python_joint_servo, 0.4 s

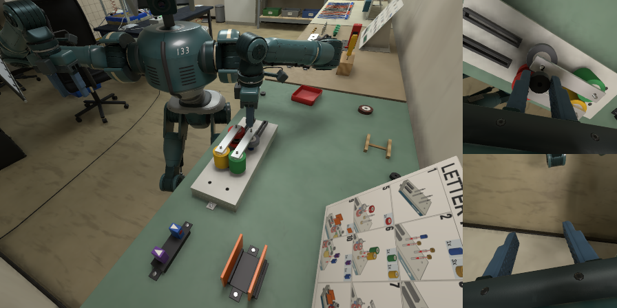R joints 117 68 -77 127 -57 112 -114, 289 -265 242, 0 1 -100, -1 100 1, 62. L joints 112 78 -88 132 -71 104 143, 303 297 162, 0 0 -100, 100 -6 0, 27. Torso joints 284. Base. Camera 844 310 542, -71 -10 -70, -10 99 -5
right.servo_j([2.048, 1.191, -1.352, 2.215, -0.990, 1.961, -1.985])
right.gripper.move(0.062)
left.servo_j([1.958, 1.360, -1.543, 2.307, -1.234, 1.816, 2.498])
left.gripper.move(0.027)
torso.move(0.284)
base.move(0.000, 0.000, 0.000)

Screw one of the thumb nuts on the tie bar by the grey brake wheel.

left.servo_j([1.953, 1.320, -1.544, 2.312, -1.229, 1.792, 2.518])
left.gripper.move(0.000)
